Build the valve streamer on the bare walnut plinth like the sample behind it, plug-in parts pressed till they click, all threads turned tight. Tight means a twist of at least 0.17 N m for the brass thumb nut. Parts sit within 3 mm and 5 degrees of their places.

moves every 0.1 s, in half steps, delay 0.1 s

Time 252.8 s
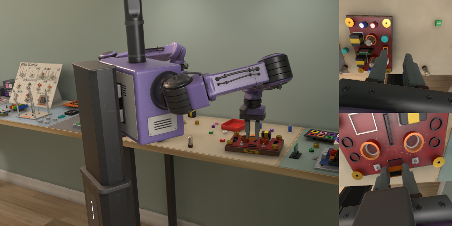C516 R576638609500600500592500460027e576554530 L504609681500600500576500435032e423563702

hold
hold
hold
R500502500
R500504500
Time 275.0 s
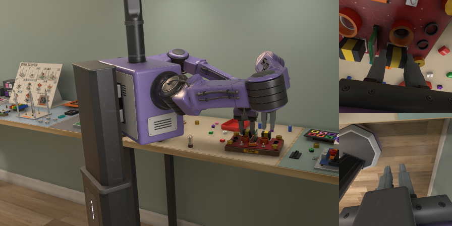C516 R579608557500600500592500460016e556555476 L576639633513595528409501540035e506561666

L498494500
hold
hold
hold
L498498500500500500500
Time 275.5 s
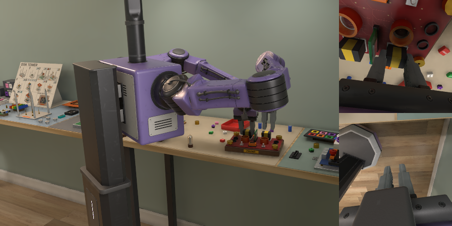C516 R579608557500600500592500460016e556555476 L576639633513595528409501541035e505561666

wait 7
L498498500500500500510
L498500500500500500508
hold
hold
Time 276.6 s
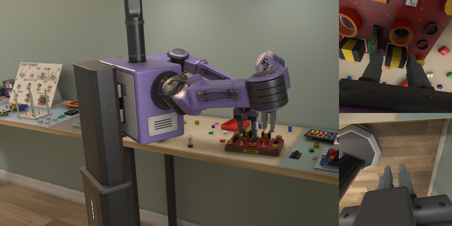C516 R579608557500600500592500460016e556555476 L576639633513595528409501541043e505561666

hold
L500482500498498502500
L500452500
L498414502e490456508
L492386507e483440513
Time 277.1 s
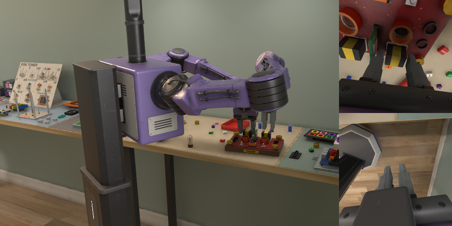C516 R579609557500600500592500460016e556555476 L576636633512595527408501540043e505558667

L472386526e466438535
L445408555498498502500e443442563
L418442582e423458587
L402472601497496503500e406472600
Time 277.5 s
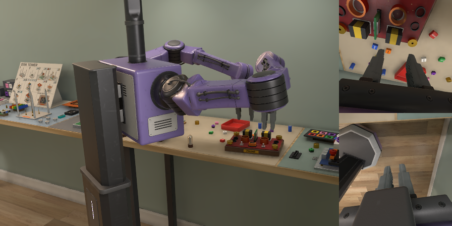C516 R579609556500600500592501460016e556556476 L572620637512596527408501540043e498549674

L394494610e396488602
L391506611497496503500e388500598
L391512611497496503500e382508591
L389514611e373512582
